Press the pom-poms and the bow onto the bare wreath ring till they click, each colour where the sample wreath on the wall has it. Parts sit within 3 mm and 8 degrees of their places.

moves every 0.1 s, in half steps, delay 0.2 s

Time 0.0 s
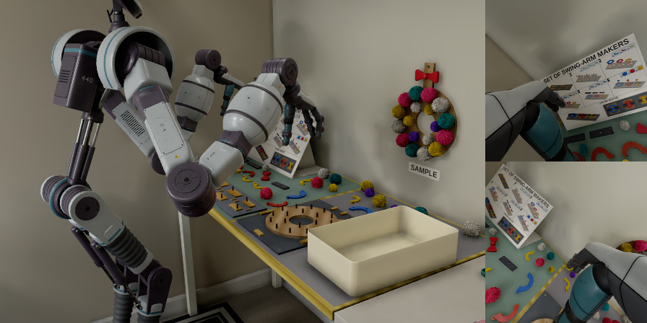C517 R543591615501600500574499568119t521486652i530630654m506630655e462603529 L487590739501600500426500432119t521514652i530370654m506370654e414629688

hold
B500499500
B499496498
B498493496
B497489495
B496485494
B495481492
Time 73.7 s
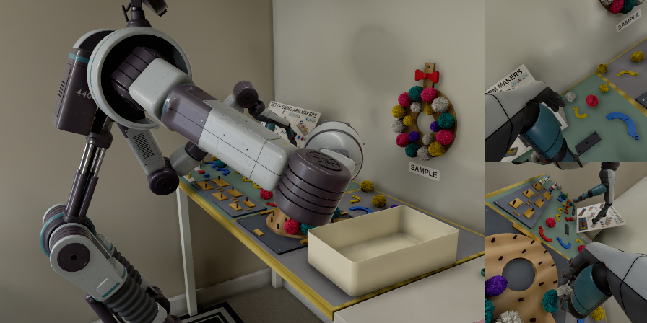C517 R559633587526596506477500597017t522539653i534575654m509577654e529575450 L527618670500600500411500454119t521514652i530370654m506370654e416637662

R494520501500500500500t500509498i499495499m499496499
Rt500507498i499496499m499497499
hold
Rm500496499
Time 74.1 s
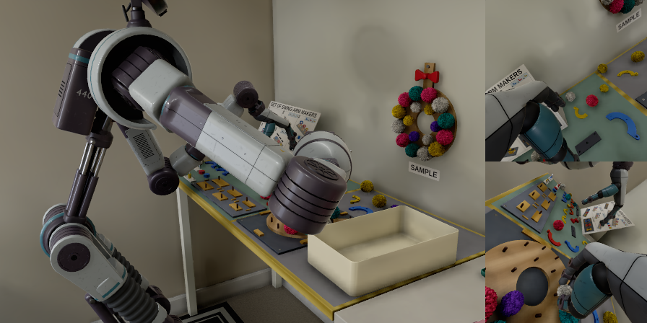C517 R552639588525597505479500598018t522538653i534575655m509578654e527579450 L527618670500600500411500454119t521514652i530370654m506370654e416637662

hold
hold
R500502500
R498506500
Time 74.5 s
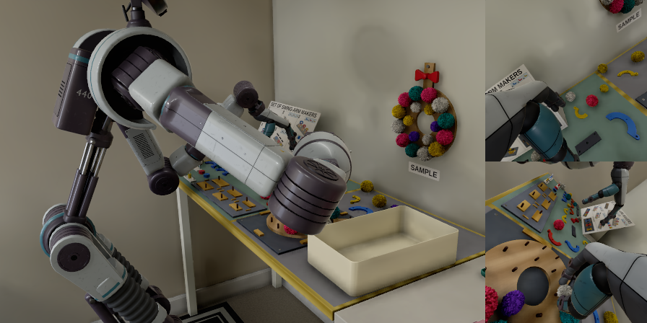C517 R552639588525597505479500598019t522537653i534575655m509578655e527579450 L527618670500600500411500454119t521514652i530370654m506370654e416637662

R498510500
R500510500
R500508500
R500508500
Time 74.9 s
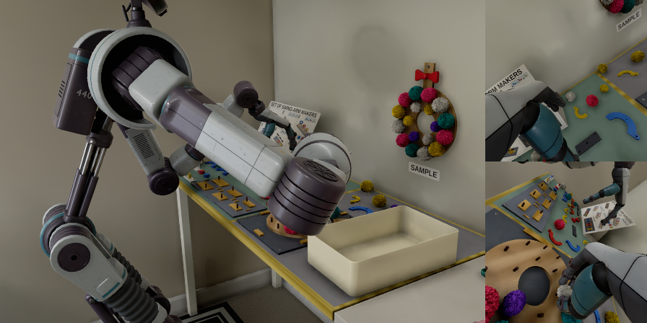C517 R552640588525597505479500598020t522537653i534575655m509578655e527579450 L527618670500600500411500454119t521514652i530370654m506370654e416637662

R500510498
R500510498
R500510500
R500510500
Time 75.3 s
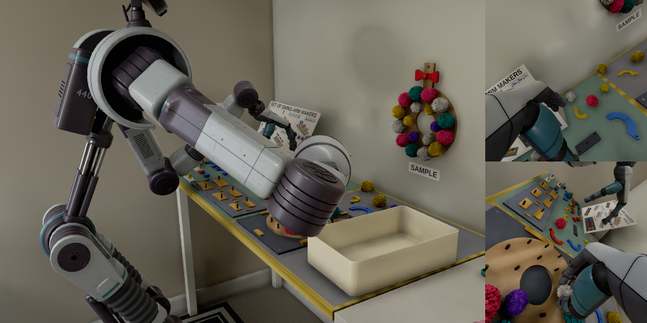C517 R552642588525597505479500598020t522537653i534575655m509578655e526580450 L527618670500600500411500454119t521514652i530370654m506370654e416637662

R500510500
R500512498t501511498m500495498
R500500500t501512498i499495499
Rt501513497m500494498
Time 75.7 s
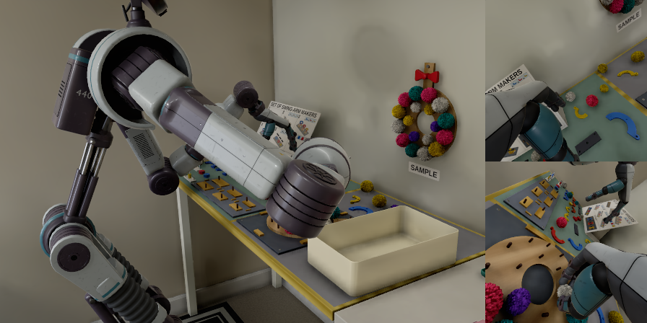C517 R552644588525597506479500598020t522537653i534575655m509578655e526580450 L527618670500600500411500454119t521514652i530370654m506370654e416637662

hold
Ri499494498
Rt500512497
hold
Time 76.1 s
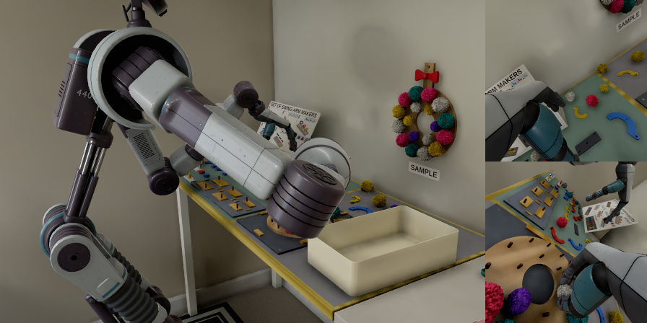C517 R552644588525597505479500598019t522537654i534576655m509578654e526580450 L527618670500600500411500454119t521514652i530370654m506370654e416637662

hold
hold
Li501500500m501500500
Li503500500m502500500
Li503500500m503500500
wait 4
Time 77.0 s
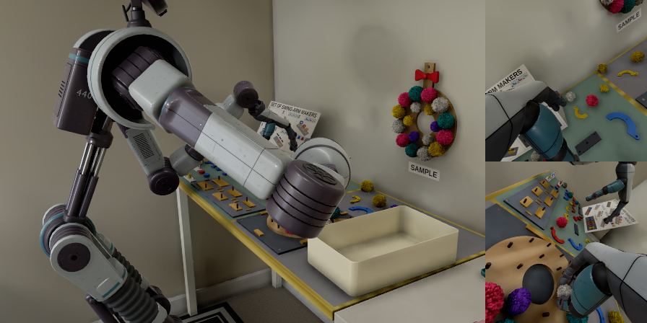C517 R552644588525597505479500598020t522537654i534576655m509578654e526580450 L527618670500600500411500454119t521514652i533371654m509370654e416637662

Rt500511497i499495498m500495498
Rt500505499i500498499m500498499
Rt500499500i500500501m500500501
Ri500501500m500501500
hold
Rt500499500i500501500m500501500
Rt500498500i500502500m500502500
Rt500495500i499507500m500506500
Rm500507500
Rt500499499m500503500
Ri500501499m500499500 Li501503501m500501500
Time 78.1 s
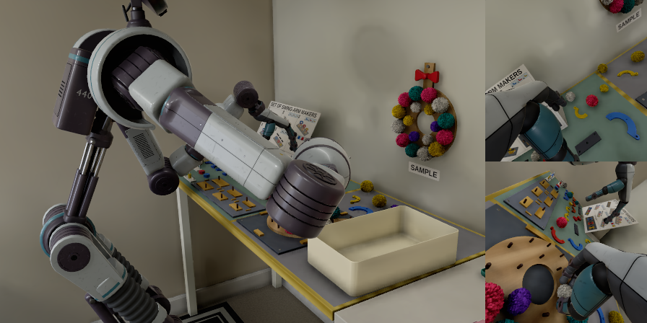C517 R552644588525597505479500598030t522532654i533582655m509583654e526580450 L527618670500600500411500454119t521514652i533371654m509370654e416637662

R500488498 L513504499t500496501i501507501m500504500
R500468498 L527512498t500493501i500510501m500508500
R500446490500502502500 L550520495t500490501i500510500m500510500
R501428478499504504500t499498500i500502500m500502500 L571528493t500490500i500509499m500510500
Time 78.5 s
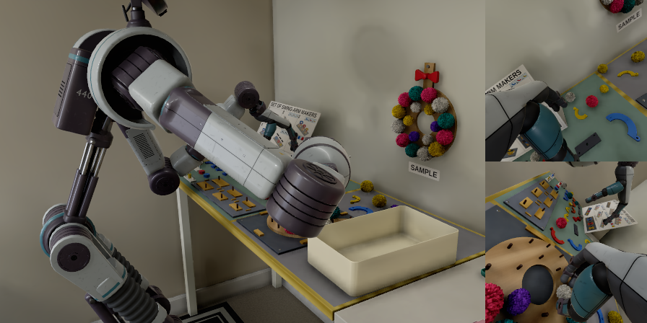C517 R552642588525597505479500598031t522532653i533584654m509584654e526580450 L529618670500600500411500454116t522511653i534377655m509373654e417637662

R498422454499506506500t499495500i500505500m500505500 L586536492t500490500i500509500m500510500
R495428431498510510500t500492500i500508500m500508500 L592538491t500490500i500510500m500510500
R494434417499510512500t500493500i500507500m500507500 L590538489t500490500i500511500m500511500e554488489
R495438411500510510500 L584532490t500489500i500511500m500511500e544476516
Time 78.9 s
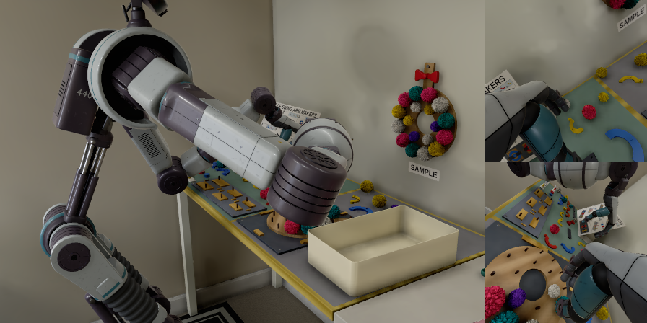C517 R552627580523597504482500598038t521529653i533587654m509587654e526572444 L545625668499600500411499455090t522498653i534389655m509386654e425635660

R493440410499510512500 L565526494t500489500i500510500m500511500e530476523
R493440410497512512500 L545518500t500489500i500505500m500510500e522484511
R493442410497512512500 L523514499t500492500i500505500m500505500
R493440408499510512500 L509502498t500498500m500504500
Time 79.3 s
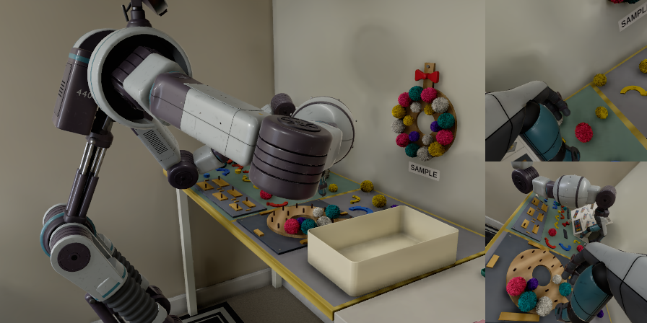C517 R550614561515599502490500599049t521523653i533593654m509593654e518553429 L561631667499600500411499455062t522484653i534403655m509400654e436631661

R493440408499510512500 Lt500498500i500502500
R493442408499512512500 Lt500497500i500502500m500503500
R495446413499510512500 Lt500501500i501500500m501500500
R495450421500510510500e426418472 Lt499500500i500499500
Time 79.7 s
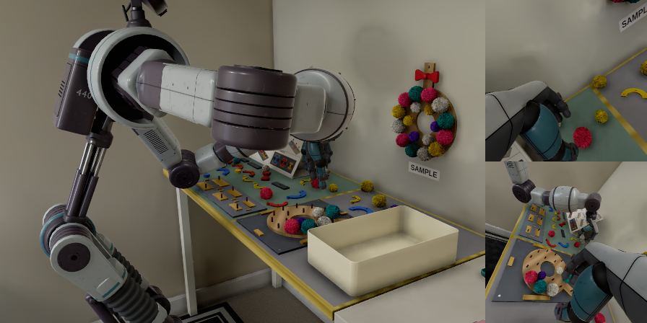C517 R547601542508600500498500600049t521523653i533593654m509593654e504530416 L563632666500600500411500455053t522479653i534406655m509406654e437630661

R497460438500508508500e441442481 Li500499500m500499500
R499472457499504506500 Lt500499500m500501500
R499486475499502504500
hold
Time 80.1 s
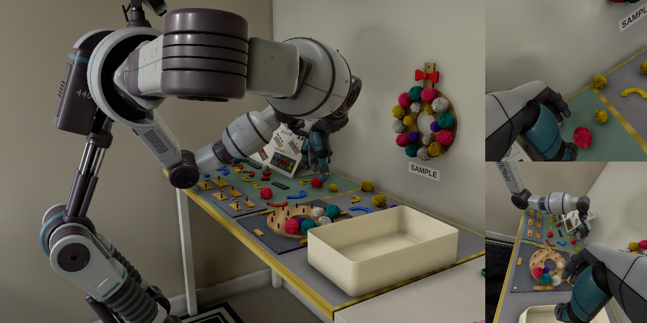C517 R546591527501600501504499600049t521523653i533593654m509593654e488512410 L563632666500600500411500455052t521479653i534406655m509406654e437631661

hold
hold
hold
L504518493
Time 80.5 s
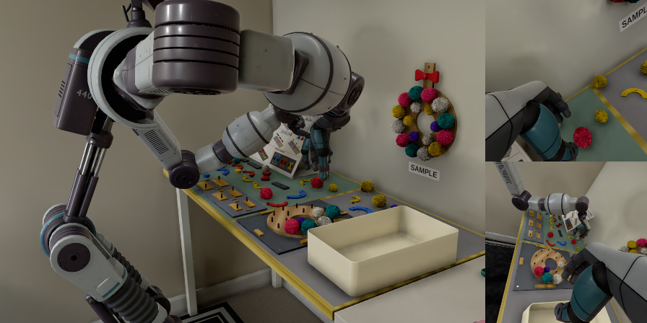C517 R546590525500600500505500600049t521523653i533593654m509593654e486509409 L563632666500600500411500455051t521478653i534406655m509407654e437631661

L505538487t500498500i500502500m500502500
L505558489t500495500i500505500m500505500
L503562495t500495500i500505500
L500556498t500495500i500505500m500505500
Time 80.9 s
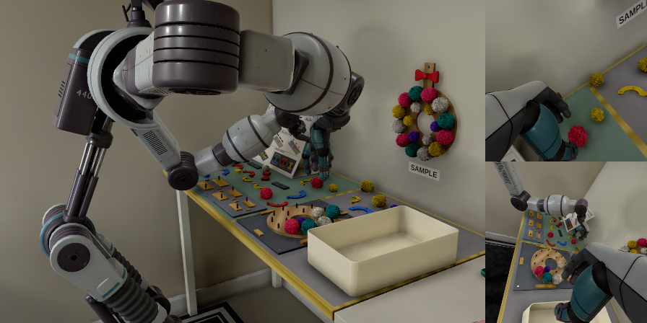C517 R546590525500600500505500600049t521523653i533593654m509593654e486509409 L563637665500600500411500455049t521477653i534407655m509408654e436632660

L500538500t500496500i500505500m500505500
L500518502t500496500i500505500m500505500
L498508500t500496500i500505500m500505500
Lt500501500i500505500m499500500
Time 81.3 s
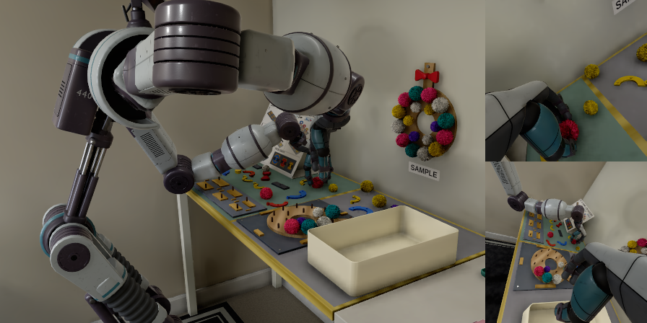C517 R546590525500600500505500600049t521523653i533593654m509593654e486509409 L564648664500600500411500455037t522471653i534414655m509415654e433634657

Lt500496499i500502499m499502499
Lt501486497i499505498m499506498
Lt502477494i499509497m500510496
L500498502t502476494i498510498m500510497
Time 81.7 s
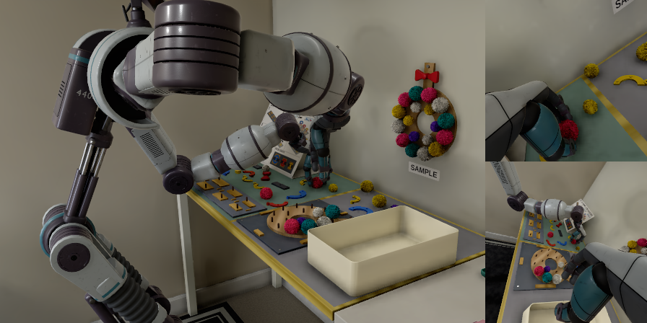C517 R546590525500600500505500600049t521523653i533593654m509593654e486509409 L564648664500600500411500454034t521471653i534417654m509416654e432634657

L500484500t501481495
L500466498t501486497i499508498m500507498
L501444486500504500500
L499434469500508502500
